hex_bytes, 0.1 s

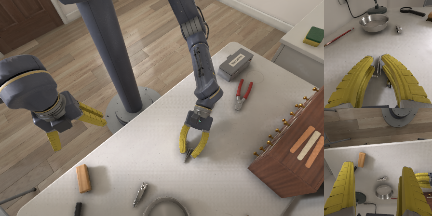R -272 493 215, 0 100 0, 85 0 52, 110. L 54 677 200, -34 47 -82, -92 0 39, 20. Camera 699, -5 86 51, 100 6 0

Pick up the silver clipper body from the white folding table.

800800800800800800002800800800800800800FFF
